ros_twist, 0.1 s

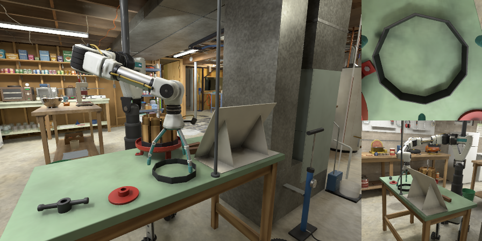R 552 -417 46, 0 0 -100, 1 -100 0, 175, tips 0 -104 195, 89 52 195, -89 52 196. Base. Camera 865 -1029 342, -41 89 -18, 91 42 -1

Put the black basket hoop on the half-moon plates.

twist: {linear: {x: -0.005, y: 0.006, z: -0.083}, angular: {x: 0.05, y: -0.07, z: -0.01}}
gripper: {position: 0.175}
thumb: {thumb_x: 0.000, thumb_y: 0.000, thumb_z: 0.000}
index: {index_x: 0.000, index_y: 0.000, index_z: 0.000}
middle: {middle_x: 0.000, middle_y: 0.000, middle_z: 0.000}
cmd_vel: {linear: {x: 0.000, y: 0.000}, angular: {z: 0.00}}
